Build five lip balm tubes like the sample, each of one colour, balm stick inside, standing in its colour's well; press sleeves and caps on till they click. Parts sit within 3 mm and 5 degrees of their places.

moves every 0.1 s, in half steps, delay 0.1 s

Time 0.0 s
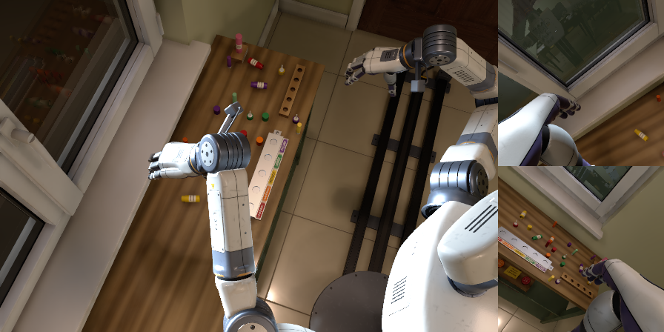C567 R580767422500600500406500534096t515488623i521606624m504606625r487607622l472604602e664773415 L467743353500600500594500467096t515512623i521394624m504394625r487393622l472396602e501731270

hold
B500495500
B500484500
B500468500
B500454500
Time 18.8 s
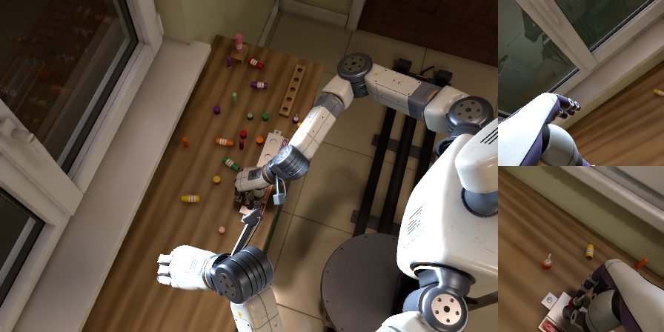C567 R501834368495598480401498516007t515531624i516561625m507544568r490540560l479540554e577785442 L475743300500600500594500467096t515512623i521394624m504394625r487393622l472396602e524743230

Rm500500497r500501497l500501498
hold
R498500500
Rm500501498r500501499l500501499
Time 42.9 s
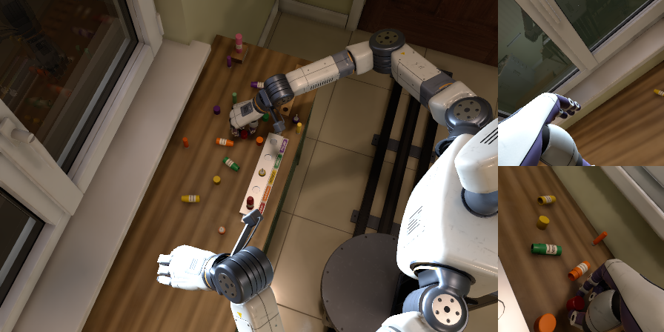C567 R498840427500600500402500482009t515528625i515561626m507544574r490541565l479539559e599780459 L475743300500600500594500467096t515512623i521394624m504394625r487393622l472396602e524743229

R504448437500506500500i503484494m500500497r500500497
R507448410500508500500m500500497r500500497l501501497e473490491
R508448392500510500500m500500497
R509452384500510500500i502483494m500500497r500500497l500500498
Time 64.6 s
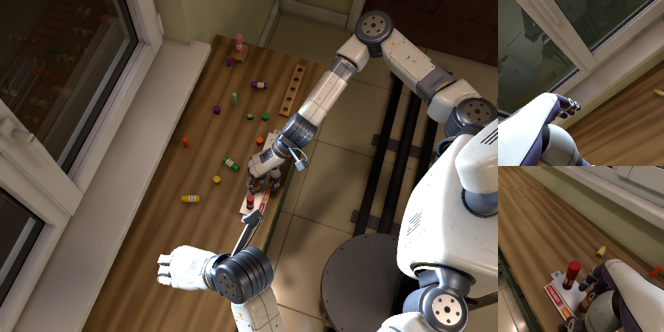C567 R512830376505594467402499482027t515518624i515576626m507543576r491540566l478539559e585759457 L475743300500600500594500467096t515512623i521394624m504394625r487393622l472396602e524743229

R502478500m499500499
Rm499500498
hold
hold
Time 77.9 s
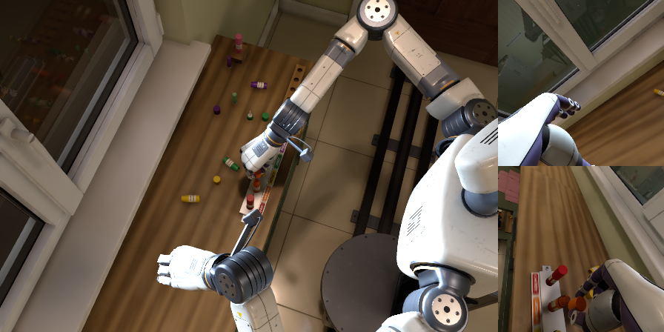C567 R508817382499600500415499447008t515529624i516560626m507545563r490541557l478541551e580738453 L475743300500600500594500467096t515512623i521394624m504394625r487393622l472396602e524743230

R499502492498504500500t501509498i501491497r500502499
R500500500t501507498i500492497
hold
Rl500500501
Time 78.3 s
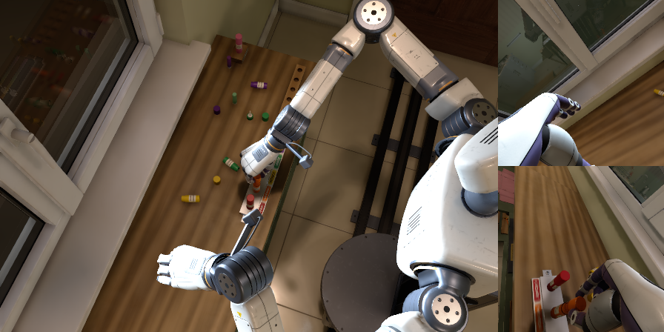C567 R507818380499600499414498450009t515528624i516560625m507545563r490543556l478542551e578739452 L475743300500600500594500467096t515512623i521394624m504394625r487393622l472396602e524743230

R498506500502500502500i501493498
R500516498
R502522498502500502500
R500520498502500500500
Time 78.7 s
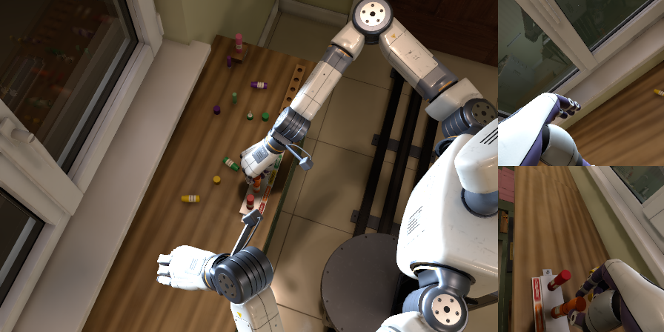C567 R507820380498600500414498450009t515529624i516560626m507545563r490543556l478542551e578741452 L475743300500600500594500467096t515512623i521394624m504394625r487393622l472396602e524743229

R500518500
R500518500
R500516500t501504499i501496499
R500512500t500499500i500499500
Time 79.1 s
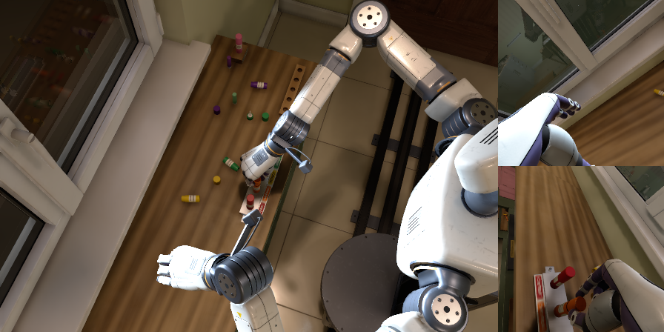C567 R507823380498600501414499450009t515529624i516560626m507545563r490543556l478542551e577743452 L475743300500600500594500467096t515512623i521394624m504394625r487393622l472396602e524743229

Rt500498500i500502500
Rt500496500i499504500
Rt500494500i499510500m500500502r500499502l500500501
Rt500495500m500501504r500498504l501497503
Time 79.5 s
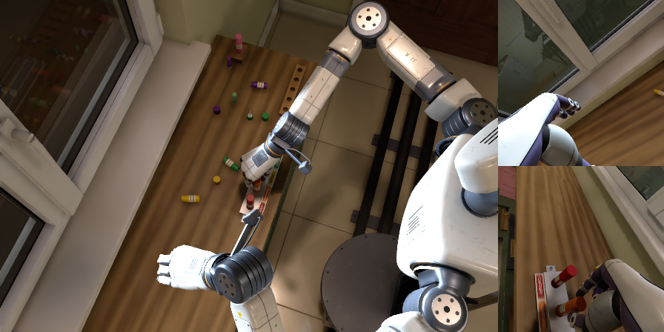C567 R507824380498600501414499450016t515524624i515565626m507545563r490543556l478542552e577744452 L475743300500600500594500467096t515512623i521394624m504394625r487393622l472396602e524743229

Rt500499500m500500505r500499503l500499503
R500500500498500500500t500498500i500505499m500497506r500499506l501498505
R504502499489506495500t500496500i501505499m500497505l501499504
R510504499480510488500m499499505r500499505l501499504
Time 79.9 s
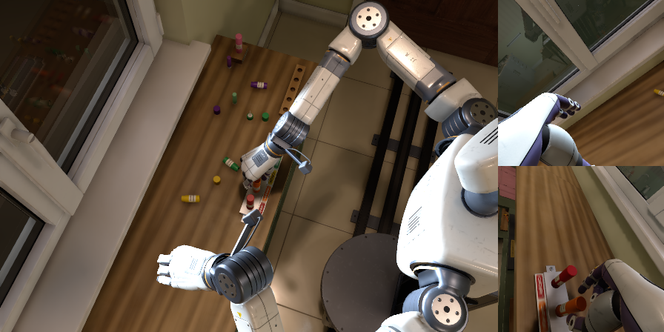C567 R507824379498600500414498450021t515521624i515572625m507543570r490541562l478539556e577744452 L475743300500600500594500467096t515512623i521394624m504394625r487393622l472396602e524743229

R516506498470516484500i500502500m499501504r500500502e516508512
R518506498465518482500r500500502
R520504497465520482500l500500501
R518504498468516484500
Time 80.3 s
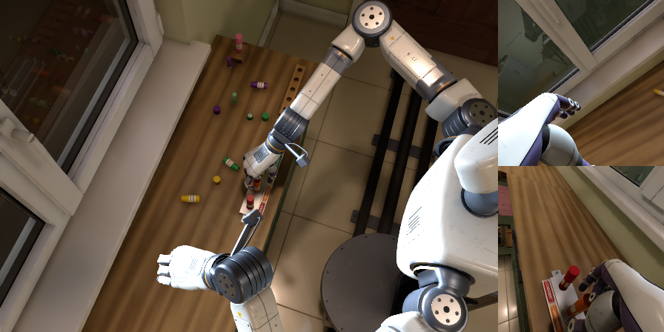C567 R511825378509597477408499461027t515518624i515576625m506544574r490540566l479539559e581746455 L475743300500600500594500467096t515512623i521394624m504394625r487393622l472396602e524743230

R512510496479510491500
R506516499491504495500
R502520498
R502522500
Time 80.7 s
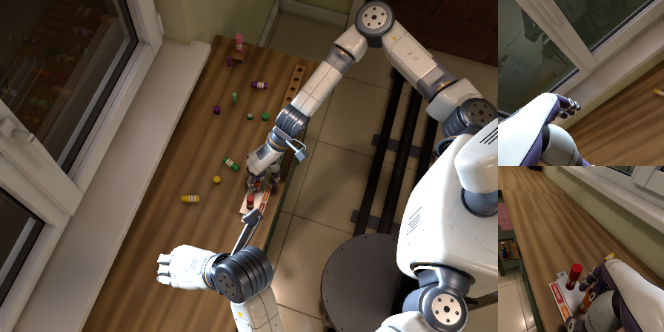C567 R513827377512594468406500465027t515518624i515576625m506544574r490540566l479539560e583749456 L475743300500600500594500467096t515512623i521394624m504394625r487393622l472396602e524743230

R504528501
R506532501
R506534501
R506534503m501500502
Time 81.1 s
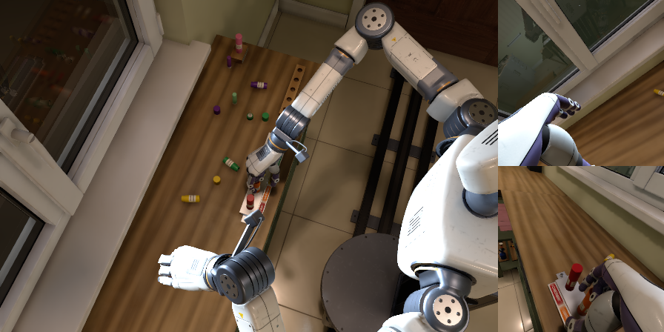C567 R512828377509594468406497465027t515518624i515576625m506544573r490540566l479539560e583750456 L476742300500600500594500467096t515512623i521394624m504394625r487393622l472396602e524743230

R508534503
R508532503m501500503
R508520501
R508504501m500500504
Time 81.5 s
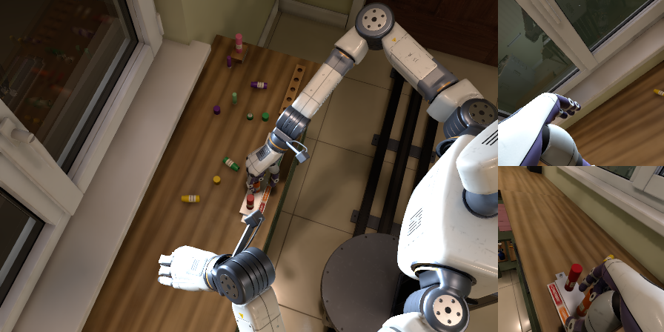C567 R512828377509594468406497465027t515518624i515576625m506544573r490540566l479539560e583751456 L475743299500600500594500467096t515512623i521394624m504394625r487393622l472396602e524743230

R506480501m500499504e502478500 Le500498500
R504460499e502468500
R500458498m500499500
R502478498m500500498
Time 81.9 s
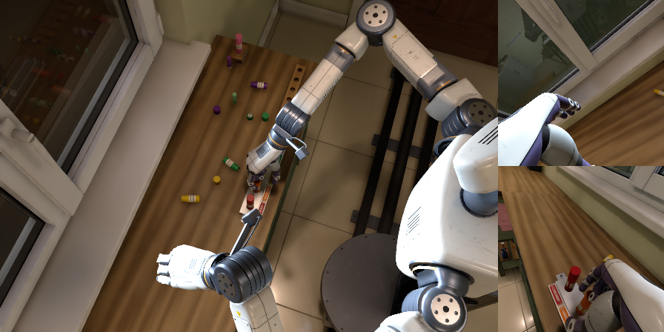C567 R513823378512594468406500465026t515518624i515576625m506543577r490540566l479539560e583747457 L475743300500600500594500467096t515512623i521394624m504394625r487393622l472396602e524743230

Rm500501498
hold
hold
hold
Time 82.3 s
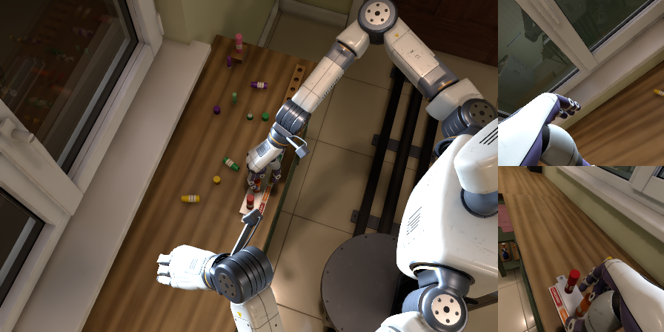C567 R513821377512594468406500465027t515518624i515575625m506544574r490540566l479539560e584746457 L475743300500600500594500467096t515512623i521394624m504394625r487393622l472396602e524743230

R494482499500498502500
R482468498503492506500t500505500i500496500m500500499l500500499
R461462495510482515500t500502500i500498500m499500500l501500500
R443470493515472520500t500505500i500495500m500500499r500500499l500500499
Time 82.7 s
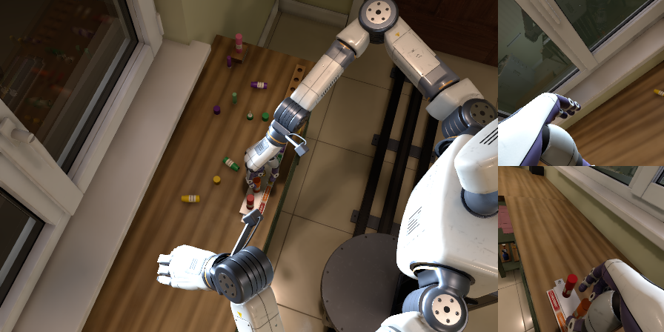C567 R510817377510595471408497460023t515521624i515573625m506544574r490540566l479539559e582744456 L475743300500600500594500467096t515512623i521394624m504394625r487393622l472396602e524743230

R432480491519466526500t500499500i500501500m500500501r500499500l500500501
R428492491522462529500t500506499i500494499m500500499r500500499l500500499
R431500493522458531500t500499500i500501500m500500501r500500501l500500501
R432504493522458533500t500499500e464524470
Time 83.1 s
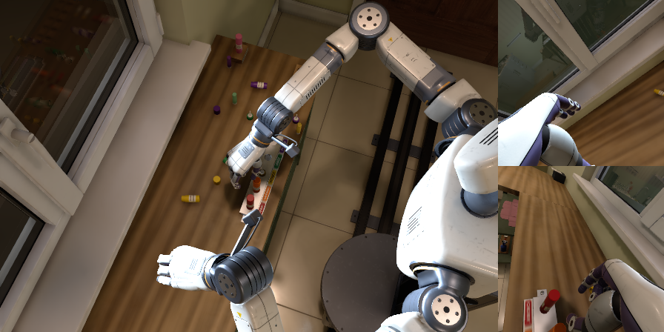C567 R496814376497599485423489438018t515524624i515570625m506543574r490540565l479539559e575747450 L475743300500600500594500467096t515512623i521394624m504394625r487393622l472396602e524743230

R437506494522458533500i500502501m500500501e468528474
R438508492522458533500e466532468
R439512494522458531500
R439514494522458533500
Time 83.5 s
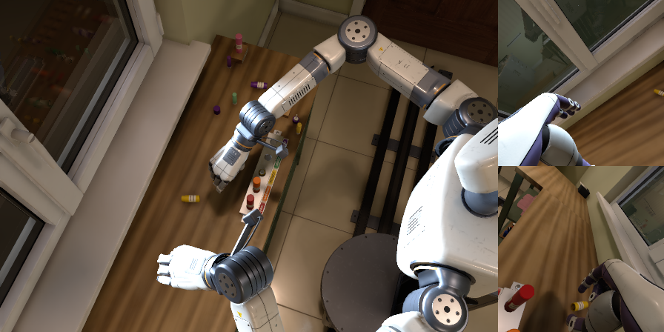C567 R483816375479598496446485417022t515521624i515573626m506543574r490540566l478539560e569753444 L475743300500600500594500467096t515512623i521394624m504394625r487393622l472396602e524743229

R439518496522458533500
R439522496522458533500
R439530496522458531500
R439538496522460531500
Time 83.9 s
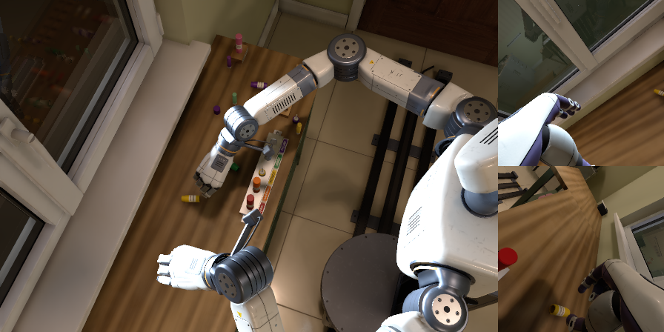C567 R472819374461592501470489405022t515521624i515573626m506543574r490540566l478539560e565760439 L475743300500600500594500467096t515512623i521394624m504394625r487393622l472396602e524743229

R445548495522462529500
R455556496517468526500
R469554498512478519500e487538459
R484548500
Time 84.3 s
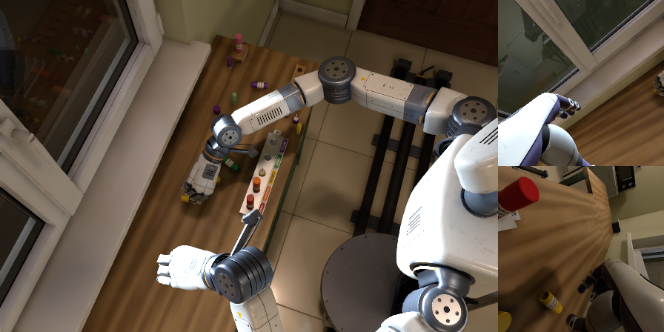C567 R461828373445584501495498400022t515521624i515573626m506543574r490540566l478539560e560771429 L475743300500600500594500467096t515512623i521394624m504394625r487393622l472396602e524743229

R492528501502496504500
hold
hold
hold
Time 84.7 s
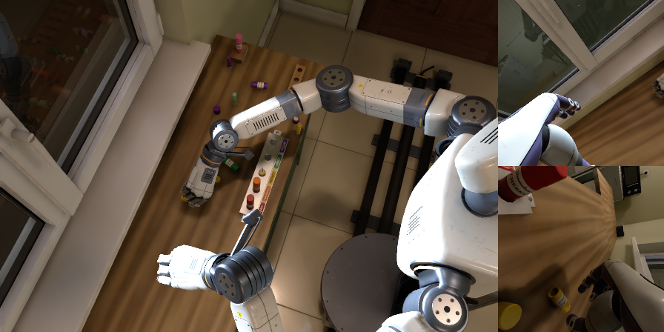C567 R460833373443582501498500400022t515521624i515573626m506543574r490540566l478539560e559775425 L475743300500600500594500467096t515512623i521394624m504394625r487393622l472396602e524743229

R500516500
R498532500
R498544498
R498540500t500505501i500494500
R500528500500500502500
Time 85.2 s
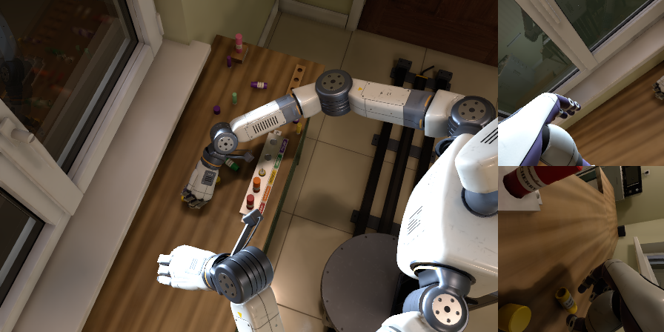C567 R460838373443582501498500400022t515521624i515573626m506543574r490540566l478539560e559778423 L475743300500600500594500467096t515512623i521394624m504394625r487393622l472396602e524743229

R500514500t500505500i500494500
R500506500t500506500i500494500
Rt500506500i500494500
Ri500494500
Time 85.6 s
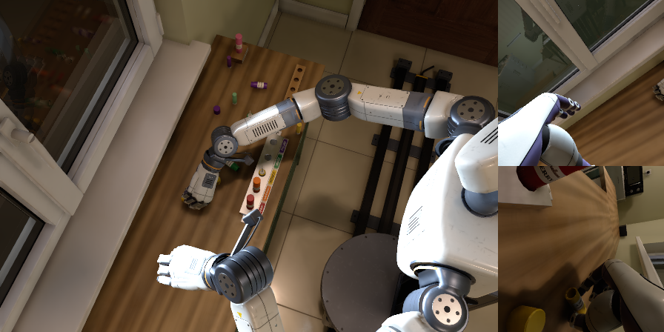C567 R459842373442582501498500400011t515528625i515564626m506543574r490540566l478539560e559781422 L475743300500600500594500467096t515512623i521394624m504394625r487393622l472396602e524743229

Ri501493500
Rt500508498i501492498m500500499r500500499l501500499
R502494500500502500500t501516495i502486495m500500497r500500497l501500497
R504482498500508500500t502522492i503481491
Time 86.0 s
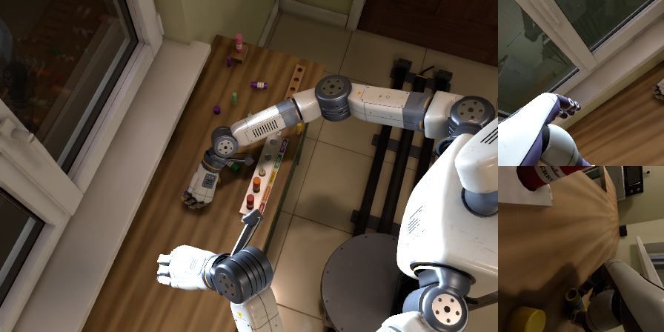C567 R459842373442582501498500400008t515529625i516561627m506543574r490540566l479539560e559781422 L475743300500600500594500467096t515512623i521394624m504394625r487393622l472396602e524743229

R507474495502520500500m500500497r500500497l501500497
R513472490502532500500t502521493i504479492m500500497r500500497l501500497e497436537
R519478489500538500500m500500497r500500497e490414532
R519488489500536500500m500500497r500500497l500500498
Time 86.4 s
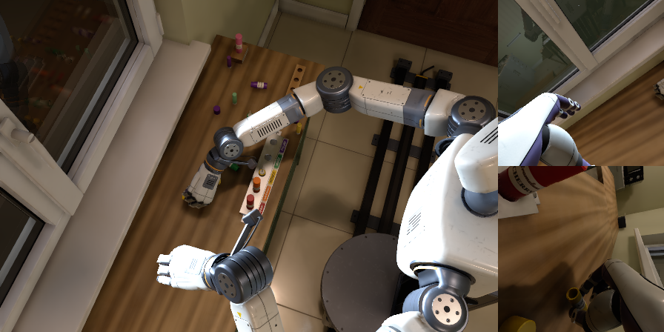C567 R461837372443582510483501401006t515532624i516561625m506544570r490540562l479539556e559770428 L475743300500600500594500467096t515512623i521394624m504394625r487393622l472396602e524743229

R517496492498530500500m500500497r500500497l500500498e486430502
R517498490498528500500e494466501
R517498490498528498500m500500497r500501497l500501498e505508507
R519498489500536500500e513544508
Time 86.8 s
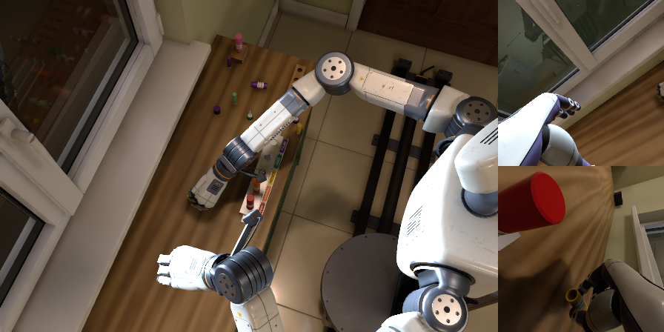C567 R465836371446582521464500407005t514532624i518561626m506544567r491540559l479539553e558762429 L475743300500600500594500467096t515512623i521394624m504394625r487393622l472396602e524743229

R521500487500544500500t504521493m500500497
R522498485500554502500
R524500485500560502500m500501498r499501499l500501499
R528504482500560502500
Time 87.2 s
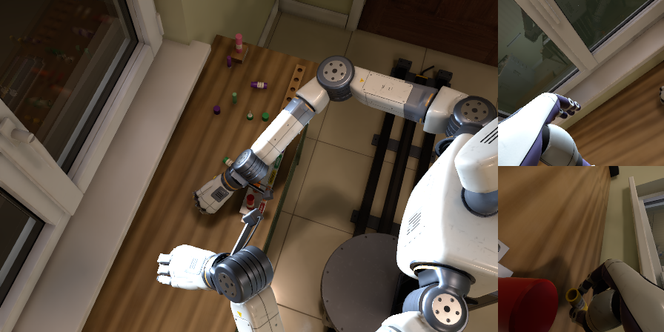C567 R469836370454582534442501419005t515532624i518561626m506544564r491541557l479540552e560771429 L475743300500600500594500467096t515512623i521394624m504394625r487393622l472396602e524743229

R526510484502554502500
R521516487502544502500t505521493r500502499l500501500
R515522490502532502500
R509524495502520500500
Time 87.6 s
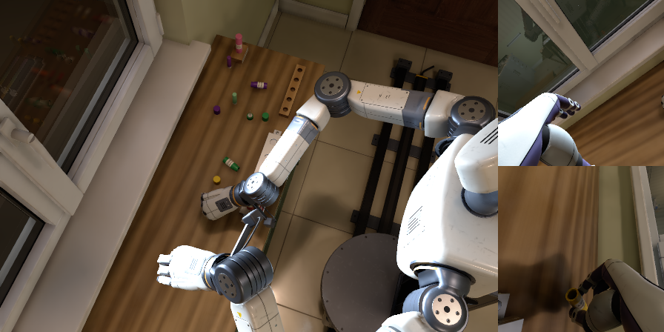C567 R474838367468581548417500444006t515532624i518561626m506545563r490542556l478541551e559779422 L475743300500600500594500467096t515512623i521394624m504394625r487393622l472396602e524743229

R504520499
R502516500500502500500t501512497i500488496
Rt500501500i500499500e498498498
Rt499498500i500502500
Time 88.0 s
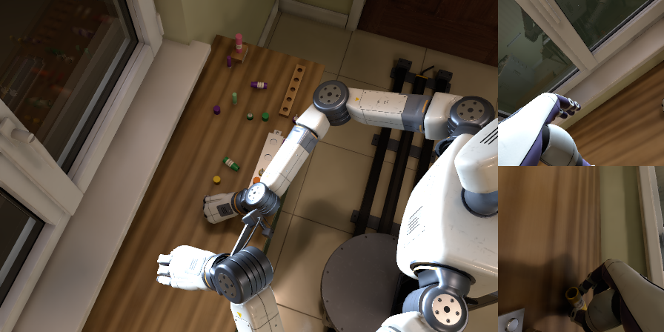C567 R475842367472581552412500452006t517532624i517561626m506545563r490543556l478542551e559783419 L475743300500600500594500467096t515512623i521394624m504394625r487393622l472396602e524743229

Rt500496500i501504500
Rt500493499i500508499m500499502r500499502l500499501
Rt499493499i499509499m500499506r500498504l501498503
Rt499496500i498509500r500497505l501497504
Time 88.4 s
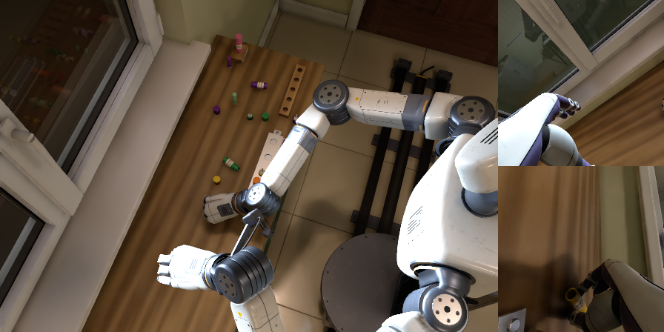C567 R476842367472581551412500452013t516527625i517564625m506545563r490543556l478542551e558782419 L475743300500600500594500467096t515512623i521394624m504394625r487393622l472396602e524743229

Rt499499500i498505500m500500506r500499506l501499505
Ri499500500m500500506
Rt500501500i500498500r500500504l500500502
Ri500497500m500500503l500500502
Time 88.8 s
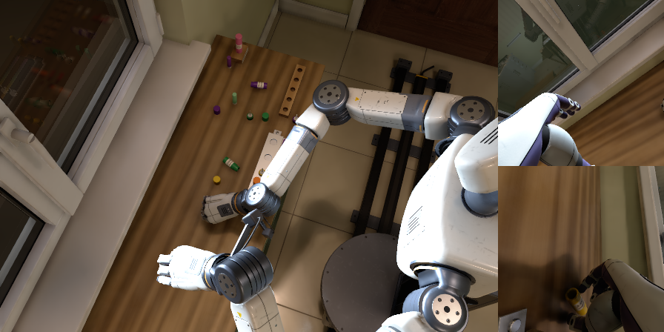C567 R476842367472581551412500452020t515523624i515573625m506544571r490541563l479539557e558782419 L475743300500600500594500467096t515512623i521394624m504394625r487393622l472396602e524743229

Rr500500502
Rl500500502
Rt500497500i500503500r500500501
R498496500494500497500
R498492502485500492500
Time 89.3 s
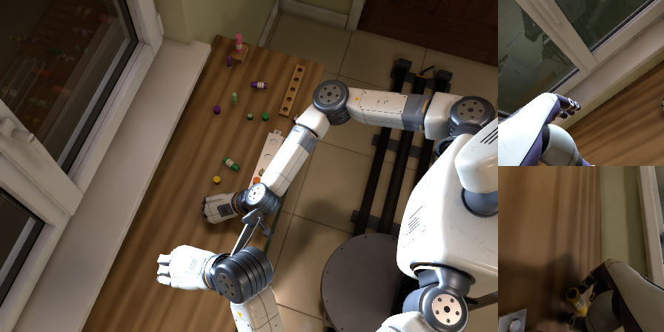C567 R475842367472582551412500452021t515521624i515572625m506544574r490540566l478539559e559782419 L475743300500600500594500467096t515512623i521394624m504394625r487393622l472396602e524743229

R497486506474500485500
R497484508465498478500t500501500
R495482511456498473500t500501500i500499500
R495482511450498472500
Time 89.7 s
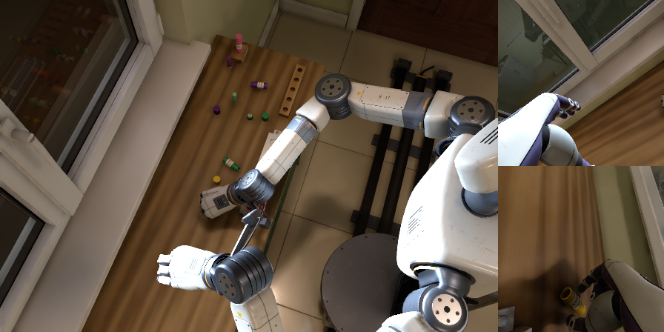C567 R475840367481592535413501451022t515521624i515573625m506544574r490540566l478539560e560780422 L475743300500600500594500467096t515512623i521394624m504394625r487393622l472396602e524743229

R493480511446498471500
R493482511446498471500
R493482511446498471500
R495484511448498470500
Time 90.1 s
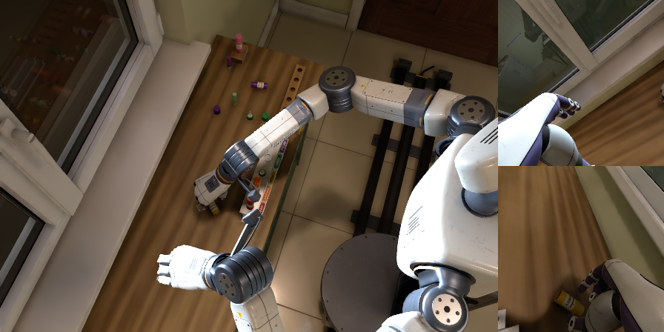C567 R475837368500600501413501450022t515521624i515572625m506544574r490540566l478539560e562779427 L475743300500600500594500467096t515512623i521394624m504394625r487393622l472396602e524743229

R495486509450498472500
R495488507456500475500
R497490504467500480500
R499492504478500487500
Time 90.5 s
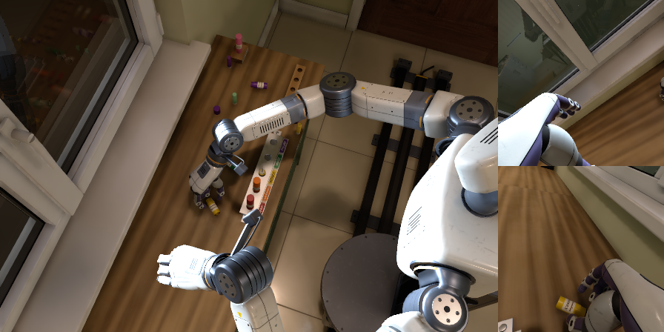C567 R474834369517594471414500449022t515521624i515572625m506544574r490540566l478539560e563783426 L475743300500600500594500467096t515512623i521394624m504394625r487393622l472396602e524743229

R498496502487500494500
hold
R500500500
hold
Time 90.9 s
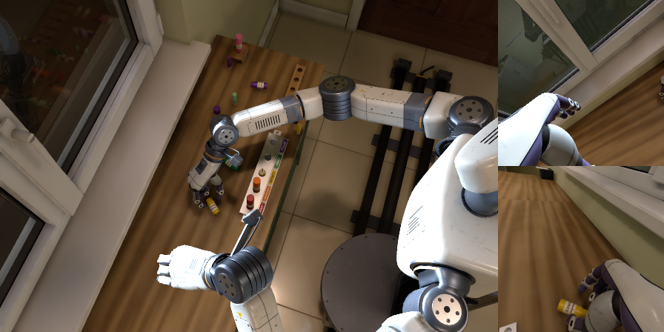C567 R474833369521591463414500449022t515521624i515572625m506544574r490540566l478539560e562784424 L475743300500600500594500467096t515512623i521394624m504394625r487393622l472396602e524743229

hold
R500516502500498500500
R500532502
R500544500
R500540500t500505500i500496500
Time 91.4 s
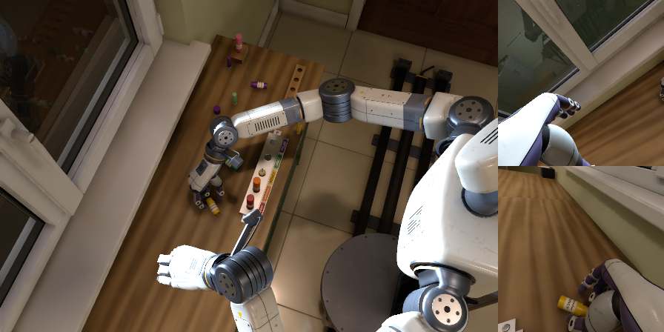C567 R475838369522591464414500449022t515521624i515572625m506544574r490540566l478539560e562786422 L475743300500600500594500467096t515512623i521394624m504394625r487393622l472396602e524743229

R500530500
R500516500i500496500
Rt500504500i500496500
Rt500504500i500496500
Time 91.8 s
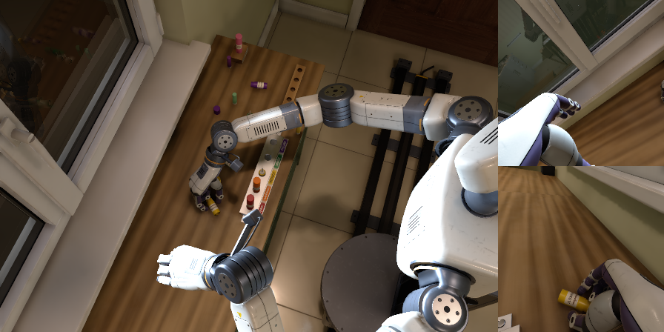C567 R475842369522591464414500448015t515526624i515568625m506544574r490540566l478539560e562788420 L475743300500600500594500467096t515512623i521394624m504394625r487393622l472396602e524743229

Rt500504500i500496500
Rt500504500i500496500
Rt500504500i500496500
Rt500501500i499500500
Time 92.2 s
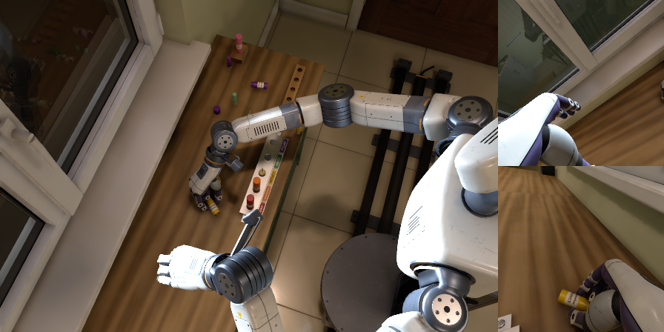C567 R474842369521591464414500448009t515531624i516564626m507544574r490540566l478539560e562788420 L475743300500600500594500467096t515512623i521394624m504394625r487393622l472396602e524743229

R500490502t500506498i501493498m500500499r500500499l501500499
R502470502t501513495i502485495m500500497r500500497l501500497e498484516
R504446503505496505500t501519493i503480493e502474532
R510430503510490517500m500500497r500500497l501500497e510470547
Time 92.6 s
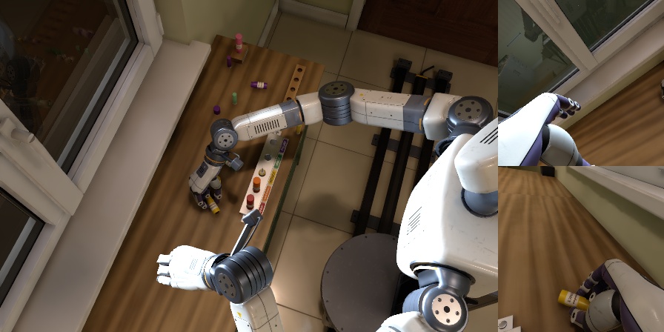C567 R475838369521591464414500448006t516532624i515563625m507544572r490540564l479539558e562787421 L475743300500600500594500467096t515512623i521394624m504394625r487393622l472396602e524743229

R519428506516482530500m500500497r500500497l501500498e522472558
R525428507521478538500m500500497l501500498e532474562
R532434512524476541500m500500497r500500497l500500498e534476562
R536444513524474543500
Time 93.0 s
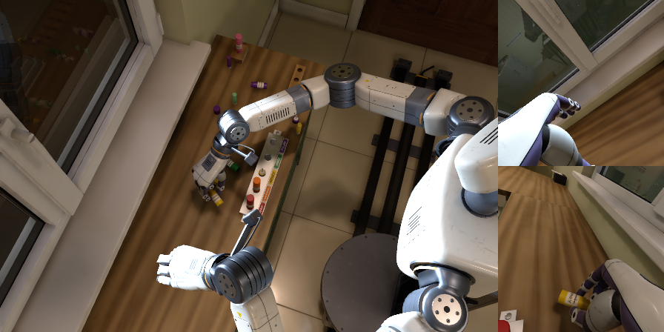C567 R478823371503598479423488437005t515533624i515562625m507544568r490540561l479539555e567780435 L475743300500600500594500467096t515512623i521394624m504394625r487393622l472396602e524743229

R541454519526474543500m500500497r500501497l500500498
R543462519524474543500
R545470522524474543500t502517494m500500497r500501498l500501498
R547476522524474543500
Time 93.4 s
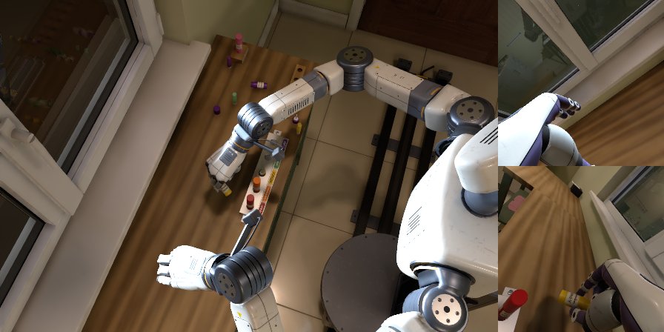C567 R484816375479598492438481424005t515533624i515562625m507544565r490541558l479539553e574778443 L475743300500600500594500467096t515512623i521394624m504394625r487393622l472396602e524743229

R548482526524474543500m500501498r499501498
R550486526524476543500
R552492528526476543500r499501499l500501499
R554494527526474543500e570492543
